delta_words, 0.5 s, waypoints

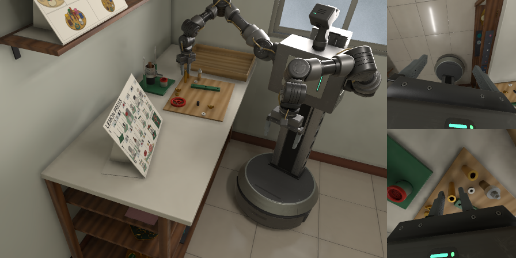R -2 923 1727, 0 100 0, 82 0 57, 34. L 380 767 931, 0 100 0, -79 0 61, 110. Base. Camera 1001, 3 62 78, 100 -5 0

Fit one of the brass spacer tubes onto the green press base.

R down 22 near 1 tipaway 0 L right 0 B499500500
